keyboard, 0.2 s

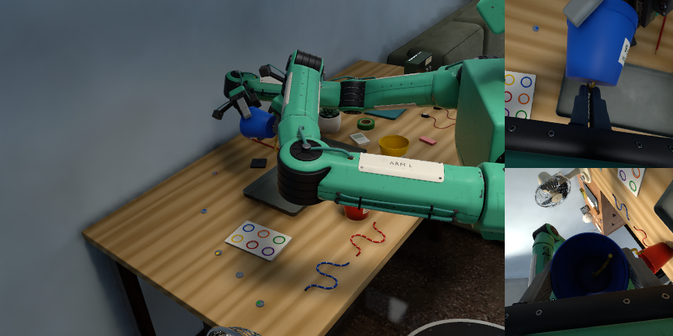R -62 604 1197, 24 21 -95, 30 91 28, 85. L 5 598 1154, -36 89 28, 62 0 78, 4. Base. Camera 1680, -6 53 85, 99 11 0

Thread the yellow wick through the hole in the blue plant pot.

R> x4 B -1 0 -5.3
